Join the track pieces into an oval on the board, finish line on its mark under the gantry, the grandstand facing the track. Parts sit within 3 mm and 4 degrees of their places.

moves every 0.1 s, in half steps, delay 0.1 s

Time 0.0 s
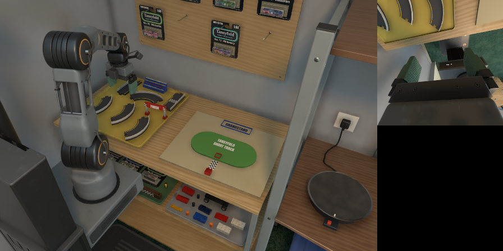C541 R433672513500600500586500449094e420592436

hold
B500500497
B499500490
B497500480
B496500470
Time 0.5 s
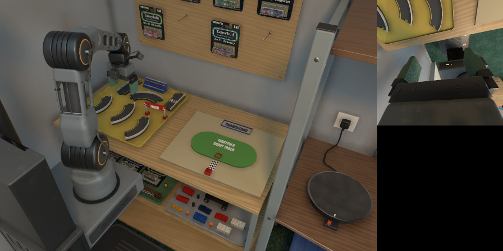C541 R435672512500600500584500446094e420592435

B495500461
R502500500 B494500453
R502500499 B493500445
B492500439
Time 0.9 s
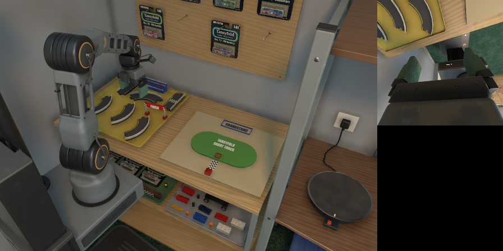C541 R448672505500600500576500435094e423592431

B491501433
B491501428
B491501424
R502500500 B490501422
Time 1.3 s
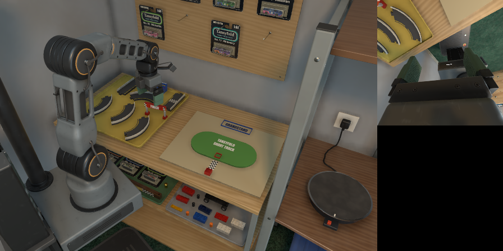C541 R466672492500600500560500420094e425592425

B489501421
B489501421
B490501421
B491501423
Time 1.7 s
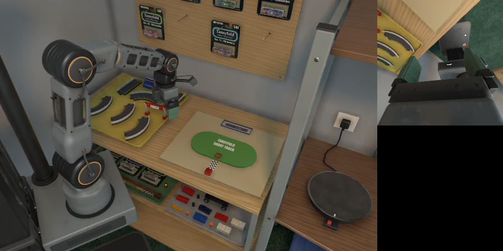C541 R482672472500600500539500408094e425592417

B491501427
B491501432
B492501438
B493501445
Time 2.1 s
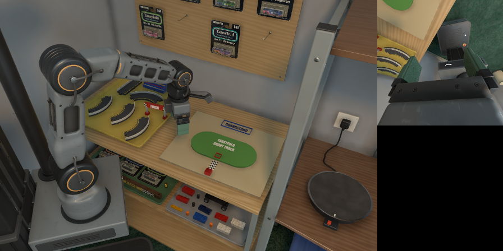C541 R491672452500600500519500402094e425592410

B494501453
R498500501 B495500461
B496500469
B497500477
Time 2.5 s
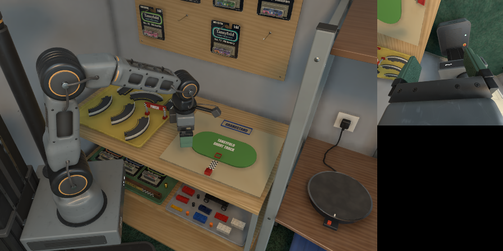C541 R495672439500600500506500400094e423592406

B498500487
R500500502 B498500498
B493500510
B485500524
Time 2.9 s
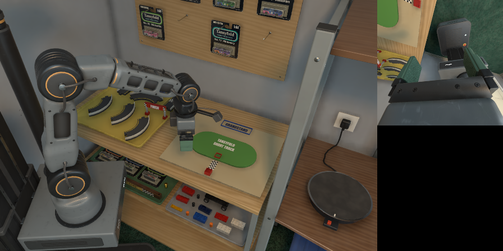C541 R494673438500600500505500400094e422592406

B475499538
R498498501 B467499550
B460498559
B455497567
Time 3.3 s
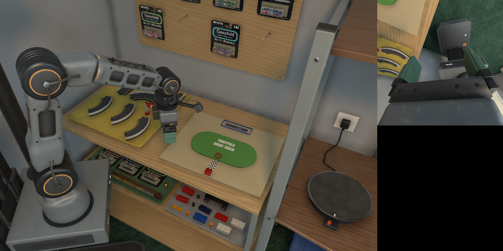C541 R474672450500600500518500402094e407592408

B451497573
R498500500 B448496574
B448496575
B450496573
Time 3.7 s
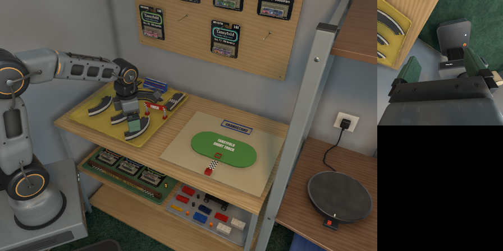C541 R437672464501600500540500408094e382592408

B453497567
B457497560
B463498551
B471498540
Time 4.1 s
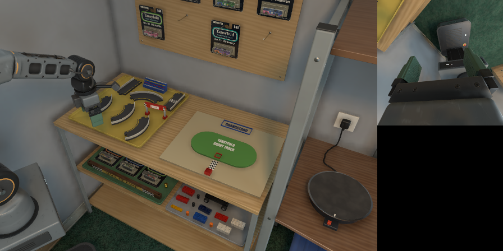C541 R405672468501600500557500418094e362592403

B480499528
R504500499 B489499515
B499499506
B511499509
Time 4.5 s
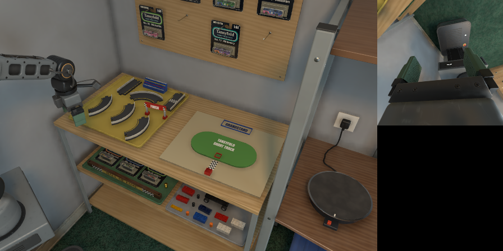C541 R396672468501600500561500421094e356592401

B523500521
B535500536
R500500502 B545501545
B553502552
